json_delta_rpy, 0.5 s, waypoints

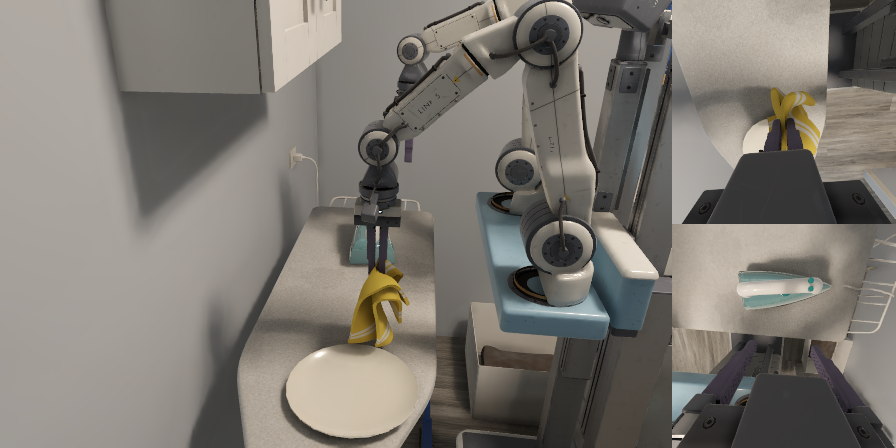R 540 -246 1143, 0 0 -100, 0 -100 0, 80. L 582 174 1044, 0 -1 -100, -100 0 0, 7. Camera 517 1032 1540, 15 -89 -42, -99 -16 -1

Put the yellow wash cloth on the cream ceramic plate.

{"right": {"position": {"x": 0.0, "y": 0.0, "z": -0.1}, "rotation": {"roll": -0.1, "pitch": 0.0, "yaw": 0.0}}, "left": {"position": {"x": -28.7, "y": 132.1, "z": -0.4}, "rotation": {"roll": 0.5, "pitch": 0.1, "yaw": 0.0}, "grip": 0.07}}
